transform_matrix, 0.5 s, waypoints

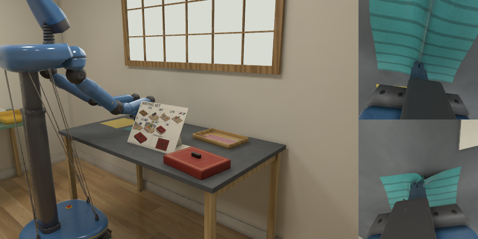R 665 -146 15, 0 1 -100, -100 -6 0, 2. L 656 28 14, 0 0 -100, -100 -6 0, 2. Base. Camera -699 -1928 654, 66 71 -25, 73 -68 -2
right matrix: 0.064 -0.998 0.002 0.665 -0.998 -0.064 0.006 -0.146 -0.006 -0.003 -1.000 0.015; gripper: 0.002
left matrix: 0.055 -0.998 0.004 0.656 -0.998 -0.056 -0.004 0.028 0.004 -0.004 -1.000 0.014; gripper: 0.002
base: 0.000 0.000 0.000

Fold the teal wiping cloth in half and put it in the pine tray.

right matrix: 0.051 -0.999 0.002 0.666 -0.999 -0.051 0.000 -0.147 0.000 -0.002 -1.000 0.064; gripper: 0.001
left matrix: 0.052 -0.999 0.000 0.656 -0.999 -0.052 -0.001 0.029 0.001 0.001 -1.000 0.062; gripper: 0.000
